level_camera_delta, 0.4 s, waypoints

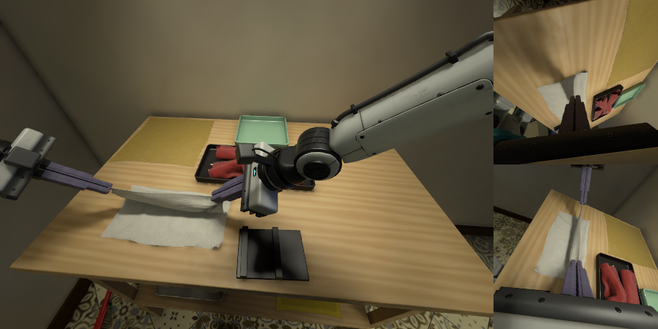R -68 360 275, -66 71 25, 8 -26 96, 2. L -344 353 296, 65 74 19, 8 -31 95, 1. Base. Head 6 43. Camera 440, 0 68 73, 100 0 0

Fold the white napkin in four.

R496520476503500498498 L497522475506500501499 B500500500
